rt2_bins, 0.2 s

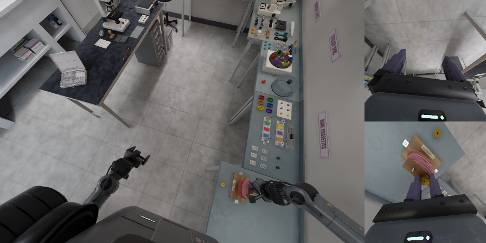R 257 -387 183, 0 1 -100, 60 80 0, 24. L 230 291 183, 44 5 -90, 19 97 15, 94. Base. Camera 213 18 983, 34 11 -93, 32 -95 0

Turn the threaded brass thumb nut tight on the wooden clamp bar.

0 128 128 128 127 129 129 150 128 128 128 128 128 128 0 128 128 128
